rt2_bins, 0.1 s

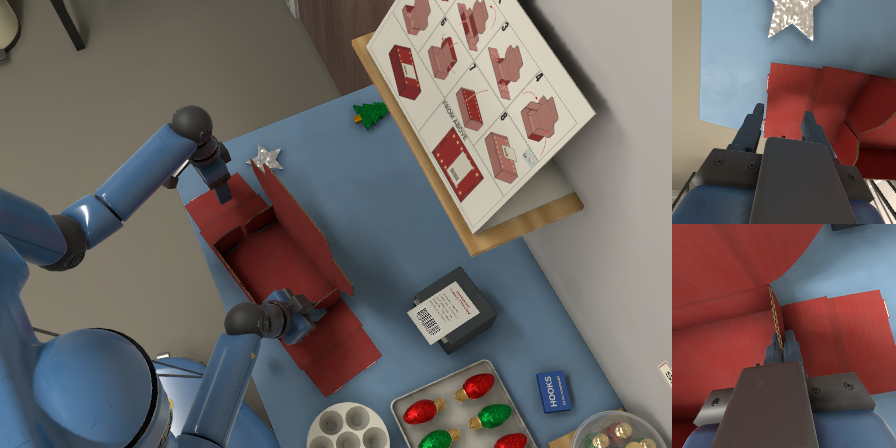R 432 -107 23, 60 -8 -80, -16 -99 -2, 6. L 473 234 43, -1 -6 -100, -16 -99 6, 55. Base. Camera 148 -522 1479, 28 32 -90, 71 -70 -3

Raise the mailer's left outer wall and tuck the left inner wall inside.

0 128 128 128 128 128 128 255 128 128 128 128 128 128 105 128 128 128
